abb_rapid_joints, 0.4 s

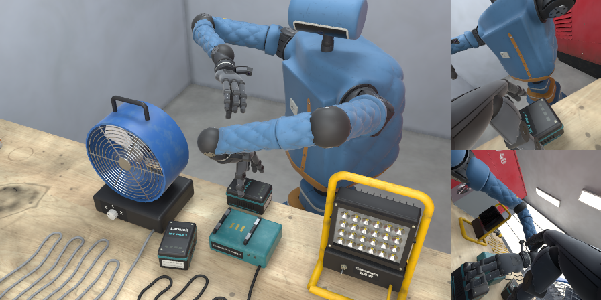R joints 107 36 -87 126 -122 20 -150, 411 85 237, 29 61 -73, -2 77 64, 96, tips 17 -11 122, 29 104 124, 6 105 125, -18 105 121. L joints -51 143 47 97 -29 82 84, 413 219 85, -15 15 -98, 71 71 0, 96, tips 16 11 122, 29 -105 124, 6 -105 125, -18 -105 121. Torso joints 308. Camera 778 1162 943, -24 -77 -60, -95 32 -3
T_ROB_R: MoveAbsJ [106.7,35.6,-86.5,125.7,-121.6,19.8,-149.7], vmax, fine, tool0;
T_ROB_R: g_MoveTo 96.0;
T_ROB_R: Set_thumb [16.6,-11.5,122.0];
T_ROB_R: Set_index [28.9,104.3,123.5];
T_ROB_R: Set_middle [5.6,105.1,124.5];
T_ROB_R: Set_ring [-17.9,105.5,120.8];
T_ROB_L: MoveAbsJ [-50.7,142.5,47.5,96.8,-28.7,81.7,83.9], vmax, fine, tool0;
T_ROB_L: g_MoveTo 96.0;
T_ROB_L: Set_thumb [16.4,11.1,121.8];
T_ROB_L: Set_index [29.0,-105.0,123.9];
T_ROB_L: Set_middle [5.6,-105.1,124.6];
T_ROB_L: Set_ring [-17.8,-105.1,120.8];
Set_torso [307.6];

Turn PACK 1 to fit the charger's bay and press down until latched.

T_ROB_R: MoveAbsJ [106.5,35.4,-86.3,125.7,-121.8,20.0,-149.5], vmax, fine, tool0;
T_ROB_R: Set_thumb [16.6,-12.3,122.2];
T_ROB_R: Set_index [29.0,104.4,123.5];
T_ROB_R: Set_middle [5.6,105.3,124.9];
T_ROB_R: Set_ring [-18.2,105.4,121.5];
T_ROB_L: MoveAbsJ [-51.1,142.4,47.3,97.0,-28.9,81.1,83.6], vmax, fine, tool0;
T_ROB_L: Set_thumb [16.4,5.1,123.3];
T_ROB_L: Set_index [28.9,-102.5,124.4];
T_ROB_L: Set_middle [5.6,-102.7,124.6];
T_ROB_L: Set_ring [-17.3,-101.6,120.8];
